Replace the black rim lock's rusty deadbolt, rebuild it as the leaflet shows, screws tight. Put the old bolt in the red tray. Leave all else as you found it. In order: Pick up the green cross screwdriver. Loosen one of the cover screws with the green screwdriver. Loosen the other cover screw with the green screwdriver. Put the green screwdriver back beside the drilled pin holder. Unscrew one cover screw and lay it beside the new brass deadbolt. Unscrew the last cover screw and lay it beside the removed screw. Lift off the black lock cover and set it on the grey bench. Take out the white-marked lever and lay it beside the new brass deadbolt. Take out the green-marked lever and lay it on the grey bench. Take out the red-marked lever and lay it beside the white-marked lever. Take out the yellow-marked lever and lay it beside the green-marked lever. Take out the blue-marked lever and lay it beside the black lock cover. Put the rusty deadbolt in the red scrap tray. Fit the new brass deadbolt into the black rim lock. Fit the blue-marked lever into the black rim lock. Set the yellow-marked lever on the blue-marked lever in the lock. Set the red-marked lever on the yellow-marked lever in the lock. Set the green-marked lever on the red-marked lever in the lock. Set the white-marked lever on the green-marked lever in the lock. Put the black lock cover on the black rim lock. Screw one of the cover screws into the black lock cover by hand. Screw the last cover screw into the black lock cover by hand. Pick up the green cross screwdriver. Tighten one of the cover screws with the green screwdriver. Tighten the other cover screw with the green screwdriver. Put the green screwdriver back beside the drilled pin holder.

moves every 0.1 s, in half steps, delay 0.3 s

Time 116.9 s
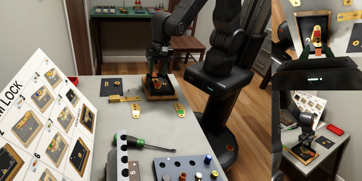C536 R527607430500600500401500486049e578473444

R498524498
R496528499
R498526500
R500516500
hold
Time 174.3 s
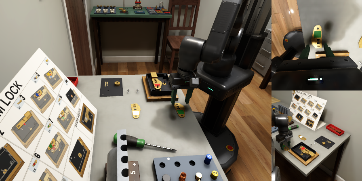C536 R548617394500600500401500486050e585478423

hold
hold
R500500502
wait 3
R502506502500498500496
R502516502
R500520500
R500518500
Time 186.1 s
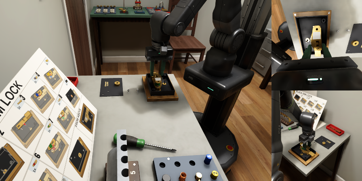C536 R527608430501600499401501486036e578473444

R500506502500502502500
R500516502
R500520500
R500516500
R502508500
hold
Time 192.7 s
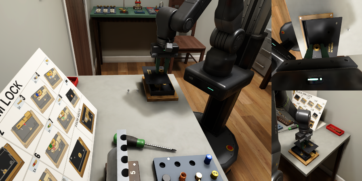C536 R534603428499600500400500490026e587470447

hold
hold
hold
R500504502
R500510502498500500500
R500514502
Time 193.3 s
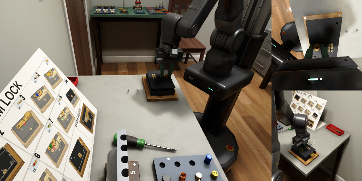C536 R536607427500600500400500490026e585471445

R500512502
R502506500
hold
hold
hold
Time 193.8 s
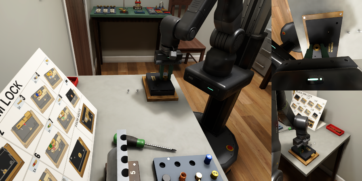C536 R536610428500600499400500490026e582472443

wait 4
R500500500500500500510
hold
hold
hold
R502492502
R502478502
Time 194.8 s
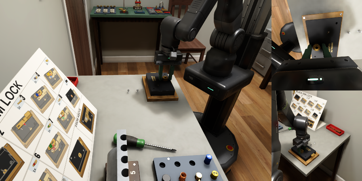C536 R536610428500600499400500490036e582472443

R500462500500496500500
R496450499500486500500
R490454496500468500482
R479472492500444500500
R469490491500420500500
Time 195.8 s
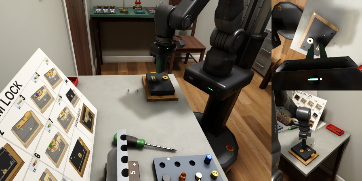C536 R527599425501600500439500421018e584471446

R458500487500388502500
R458498487500388500500
R458500487500388500500
R458500487500388500500
R462506488500398500500
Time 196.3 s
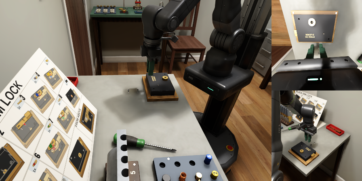C536 R515599421501600500539500408018e576475442

R471518489498422502500
R481534493498446502500
R490550498500466500500
R494556499500482500500
R498548500500492502500
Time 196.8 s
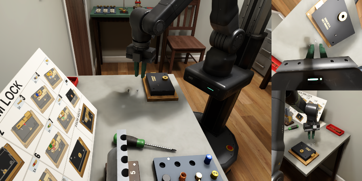C536 R506604417500600500594500466018e568479438

R502534500
hold
R502502500
R502498500500500500500
hold
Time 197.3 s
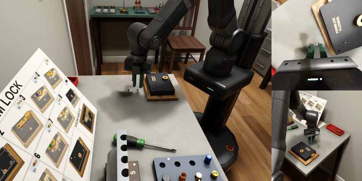C536 R505615417500600500597500475018e561484434

hold
R500506500500500500497
R500516500
R502520500
R502518500
R502510500
hold
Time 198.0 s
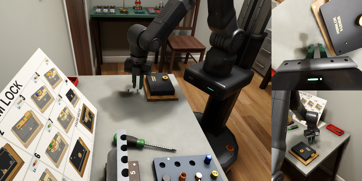C536 R505617417500600500597500475015e559486433

hold
R502498500500502502492
hold
R502498500500500500500
hold
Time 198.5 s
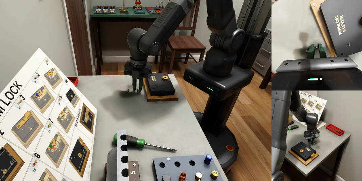C536 R505619417500600500597500474015e558486432

hold
hold
R502500500500500500497
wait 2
R500484500
R502466500
R504448503500496500500
R507440505500490500500
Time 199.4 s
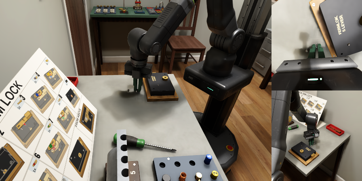C536 R505619417500600500597500474008e559486432

R511442508500482500500
R518450511500470500500
R529464519500450500500
R538476527500428500500
R549488535500410500500
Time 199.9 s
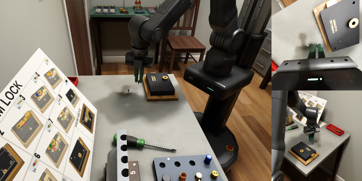C536 R506605418500600500599500484008e568479439

R555496537500400500500
R558500540500396500500
R558500540500394500500
R556498540500394500500
R557498538500396500500
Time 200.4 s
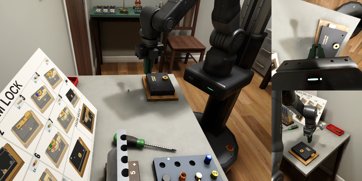C536 R518601426500600500581500558008e579473446

R553500535500402498500
R547500532500412500500
R536508526500432500500
R525516518500452500500
R515524509500474500500
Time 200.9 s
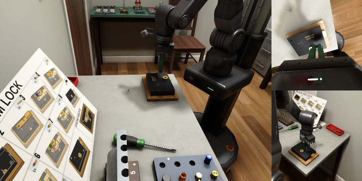C536 R533601436500600500499500600008e589469452

R506528503500490500500
R502518500
hold
hold
R502502500502500500500
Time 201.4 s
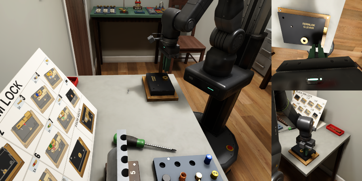C536 R538606440500600500468500595008e586470451

R502506500
R502508500
R502506500
R502506500
R500508500
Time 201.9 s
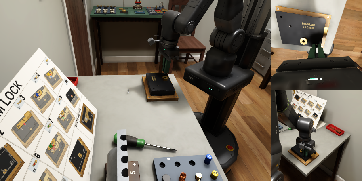C536 R538607440500600500468500595008e585470450

hold
hold
hold
R502502500
R502506500500508500500
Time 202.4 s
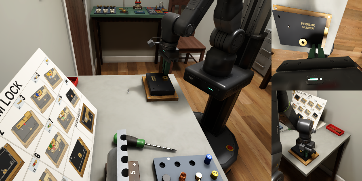C536 R538609440500600500468500595008e584471449

R502506500500548500500
R500502500500592500500
R500500500500614500500
R500500500500620500500
R500500500500620500500
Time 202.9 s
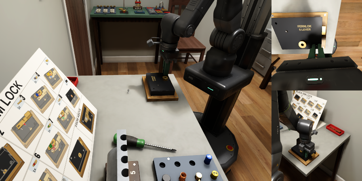C536 R538610440500600500503500600008e583471448

R500500500500618500500
R500500500502618500500
R500500500502618500500
R500500502500618500500
R500500502500618500500
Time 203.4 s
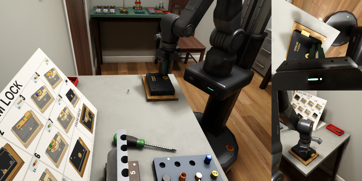C536 R538610440501600500591499540008e583471448

R500500502500618500500
R502500502500618500500
R502500502500618500500
R502500502500618500500
R502500502502618500500
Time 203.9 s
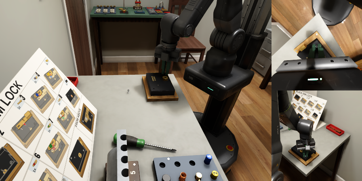C536 R538610440500600499577499436008e583471449

R502500502502618500500
R502500502500618500500
R502500502500620500500
R502500502500620500500
R502500502500618500500
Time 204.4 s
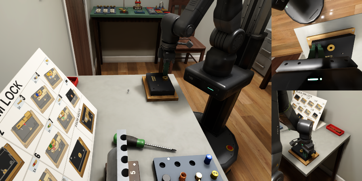C536 R538610440500600500476500403008e583471449

R502500502500618500500
R502500502500618500500
R502500500500618500500
R502500500500618500500
R502500500500618500500
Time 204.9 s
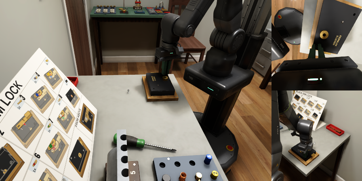C536 R538610440500600500402500480008e583471449

R502500500500610500508
R502500500500572500500
R502500500500530500500
hold
hold
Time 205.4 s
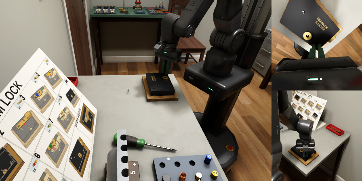C536 R538610440500600500428500569008e583471449

R500498500500500500500
hold
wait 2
R500498502500454500500
R500496502500408500500
R500498500500390500500
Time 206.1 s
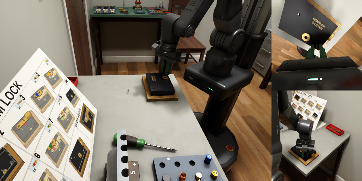C536 R538610440500600500430500572016e583471449

R500498500500390500500
R502500500500390500500
R502500500500390500500
R500500500500390500500
R500498500500390500500
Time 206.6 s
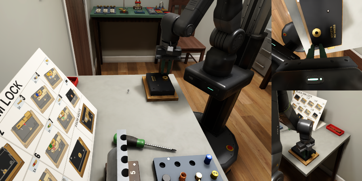C536 R538609440500600500401500484016e583471449

R502498500500390500500
R502500500500388500500
R502500500500388500500
R500500500500390500500
R500498500500390500500
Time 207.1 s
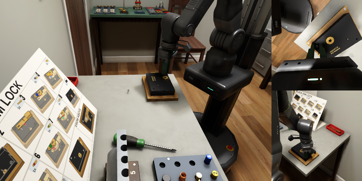C536 R538609440500600500465500406016e583471449

R502500500500390500500
R502500500500390500500
R500500500500390500500
R500498500500390500500
R502498500500390500500
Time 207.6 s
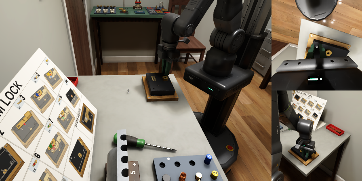C536 R538610440500600500563500422016e583471449

R502500500500390500500
R500500500500390500500
R500500500500388500500
R500498500500388500500
R502498500500390500500
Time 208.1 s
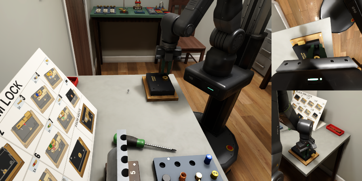C536 R538610440501600500599499515016e583471449

R502500500500390500500
R500500502500390500500
R500500502500390500500
R500500500500390500500
R502500500500398500490
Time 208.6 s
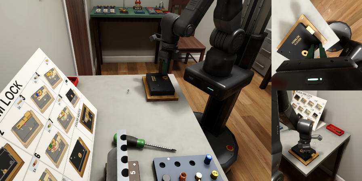C536 R538610440500600501536499593016e583471449

R502500500498436500500
R502500500498476500500
R500500500500496500500
R500500502500510500500
R500500502500552500500
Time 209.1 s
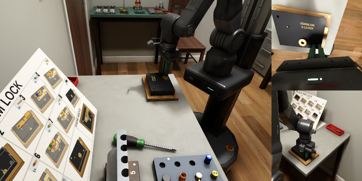C536 R538610440500600500467500594008e583471449

R500500502500594500500
R500500502502616500500
R500500502502620500500
R500500502502620500500
R500500502500620500500
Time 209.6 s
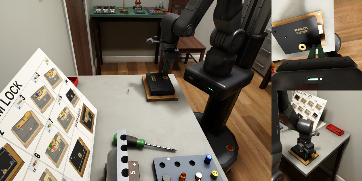C536 R538610440501600500524500597008e583471449

R500500502500620500500
R502500502502622500500
R502500502502622500500
R502500502502620500500
R502500502500620500500
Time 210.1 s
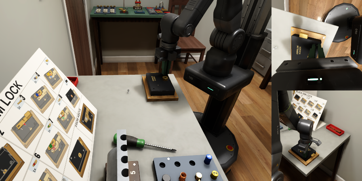C536 R538610440501600500598499520008e583471449

R502500502500620500500
R502500502500620500500
R502500502500620500500
R502500502500618498500
R502498502500618498500
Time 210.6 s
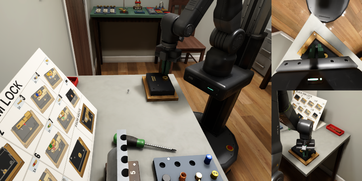C536 R538610440500600499560499420008e583471449

R502498502500618500500
R502498500502618500500
R502498500500620500500
R502498500500620500500
R502498500500618500500
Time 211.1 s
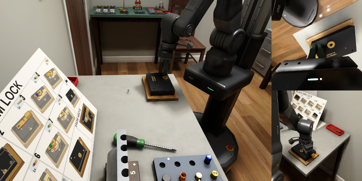C536 R538610440500600500455500411008e583471449

R502498500500618500500
R502498500500618500500
R502498500500618500500
R500498500500620500500
R500498500500612500508
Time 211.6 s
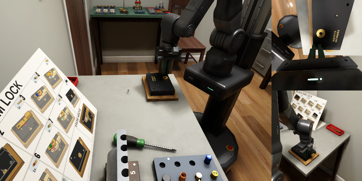C536 R538610440500600500400500502008e583471449

R500498500500572502500
R500498500500528502500
R500498500500506500500
hold
hold
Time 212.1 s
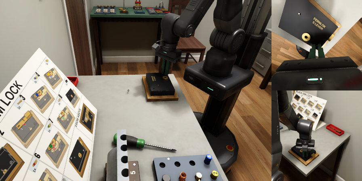C536 R538610440500600500430500572016e583471449

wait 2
R502500500500454500500
R502498500500408500500
R502498500500392500500
R500498502500390500500
R500500500500388500500
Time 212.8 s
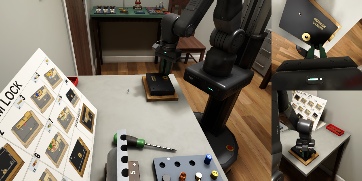C536 R538610440500600500416500554016e583471449

R500500500500390500500
R502500500500390500500
R502498500500390500500
R502498500500390500500
R500500500500388500500
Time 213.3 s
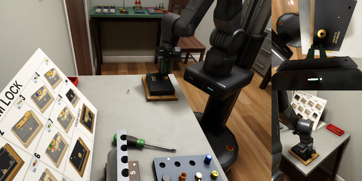C536 R538610440499600500411500455016e583471449

R500500500500388500500
R502500500500390498500
R502498500500390498500
R500498500500390500500
R500500500500390500500
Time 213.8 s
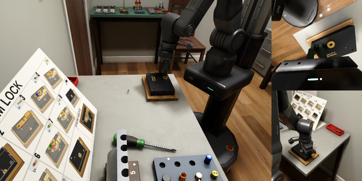C536 R538610440500600500495500400016e583471449

R502500500500390500500
R500500500500390500500
R500498502500390500500
R502500502500388500500
R502500500498388500500
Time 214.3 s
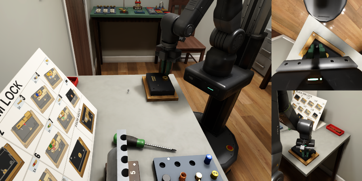C536 R538610440500600500584500445016e583471449

R500500500500390500500
R500498500500390500500
R502498500500390500500
R502500500500390500500
R500500500500390500500
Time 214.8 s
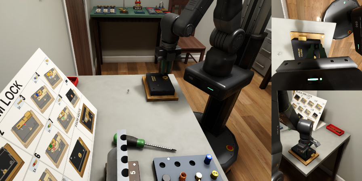C536 R538610440500600500589499545016e583471449

R500500500500390500500
R500500500500390500500
R502500500500396500491
R502500500498434500500
hold
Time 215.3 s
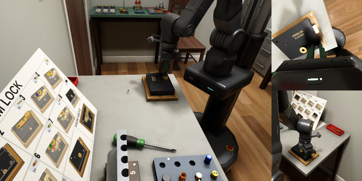C536 R538610440500600501506499600016e583471448

R500500502500498500500
hold
hold
R500500502500508500497
R500500502500550500504
